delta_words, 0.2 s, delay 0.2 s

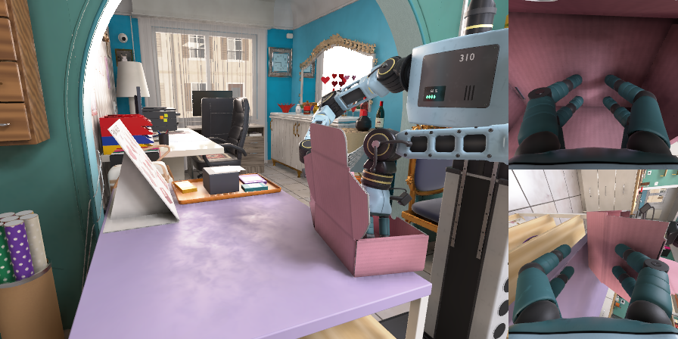R 223 271 807, 15 43 -89, 7 -90 -42, 60, tips 18 -38 131, 19 38 131, -19 37 131, -19 -38 131. L 231 308 585, -16 99 -3, 17 0 -98, 30, tips 19 23 131, 19 -23 131, -19 -23 132, -19 23 131. Base. Camera 1130, 0 23 97, 100 1 0

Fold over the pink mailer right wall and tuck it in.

R right 7 up 13 near 50 tipnear 1 open 1t500500500i500501500m500502500r500500500 L down 6 tipaway 0 close 1t500498500i500500501m500500500r500500500 B500500500
